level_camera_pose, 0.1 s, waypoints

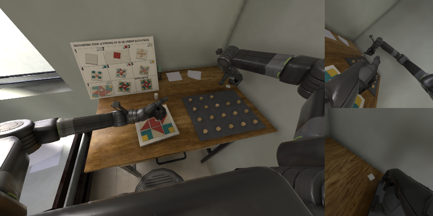R 395 443 528, -3 100 4, 98 2 19, 20, tips 17 22 107, 17 71 107, 6 43 74, -10 40 66, -21 40 59. L 27 371 240, 83 -5 -56, -55 13 -83, 0, tips 54 -100 78, 23 -47 56, 6 -37 54, -12 -35 50, -28 -37 61. Base. Head -10 52. Camera 1472, 0 79 61, 100 0 0
R599611382497600504598502519020t500500500i500500500m500500500r500500500l500500500 L507593310583495444445513417000t500500500i500500500m500500500r500500500l500500500 B500500500 E500500

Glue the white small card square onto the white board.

R610614390499600506600501493020r500500501 Li500498500m500496500r500498498l500498498 E500499
